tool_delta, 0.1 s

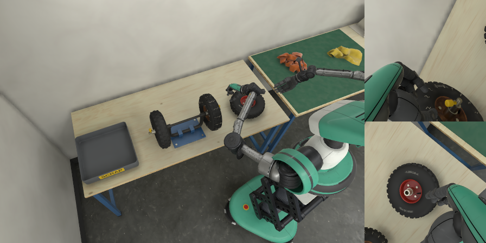R 582 1159 1017, -88 46 -14, 34 80 49, 96, tips 15 -12 123, 21 106 124, 4 106 125, -13 107 122, -28 104 102. L 275 1163 940, -45 89 -7, 25 5 -97, 19, tips 15 -23 124, 15 -71 126, 6 -44 75, -10 -40 66, -22 -39 60. Base. Camera 1462, -2 84 55, 100 2 0

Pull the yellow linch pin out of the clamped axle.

R500500500500500500500r500500500 L509493533500482503500t500500500i500500500m501500500r500500500l501500500 B500500500
